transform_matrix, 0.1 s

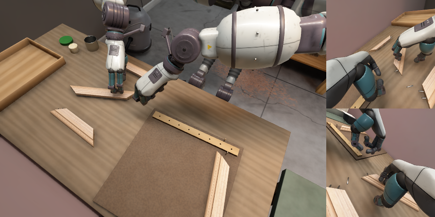R 725 -251 36, 10 5 -99, 89 44 11, 53, tips 21 21 153, 30 95 154, 5 95 154. L 737 -95 73, -18 -11 -98, -92 38 12, 3, tips 24 -41 133, 26 -76 135, 9 -54 93. Base. Camera 1097 162 640, -49 -27 -83, -53 85 3
right matrix: -0.444 0.890 0.102 0.725 0.896 0.441 0.050 -0.251 0.000 0.113 -0.994 0.036; gripper: 0.053; thumb: 0.021 0.021 0.153; index: 0.030 0.095 0.154; middle: 0.005 0.095 0.154
left matrix: -0.362 -0.915 -0.177 0.737 -0.917 0.384 -0.110 -0.095 0.169 0.123 -0.978 0.073; gripper: 0.003; thumb: 0.024 -0.041 0.133; index: 0.026 -0.076 0.135; middle: 0.009 -0.054 0.093
base: 0.000 0.000 0.000

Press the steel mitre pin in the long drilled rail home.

right matrix: -0.445 0.895 0.026 0.724 0.895 0.445 0.016 -0.254 0.003 0.031 -1.000 0.005; gripper: 0.058; index: 0.032 0.103 0.156; middle: 0.005 0.097 0.156
left matrix: -0.305 -0.937 -0.172 0.735 -0.940 0.325 -0.103 -0.116 0.153 0.130 -0.980 0.048; thumb: 0.025 -0.041 0.133; index: 0.026 -0.076 0.136
